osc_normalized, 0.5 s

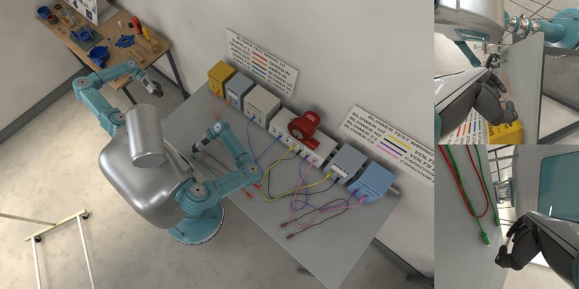R 287 68 55, -6 64 -76, -100 -9 0, 13, tips 17 27 107, 17 67 108, 6 44 74. L 381 432 138, 58 -28 -77, 43 90 0, 13, tips 17 -27 107, 17 -67 108, 7 -44 74. Base. Camera 26 -528 1358, 23 35 -91, 68 -72 -11

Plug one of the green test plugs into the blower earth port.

[0.008, 0.001, -0.057, 0.000, 0.000, 0.000, 0.72, 0.000, 0.000, 0.000, 0.000, 0.000, 0.000, 0.000, 0.000, 0.000, 0.000, 0.000, 0.000, 0.000, 0.000, 0.000, 0.72, 0.000, 0.000, 0.000, 0.000, 0.000, 0.000, 0.000, 0.000, 0.000, 0.000, 0.000, 0.000]
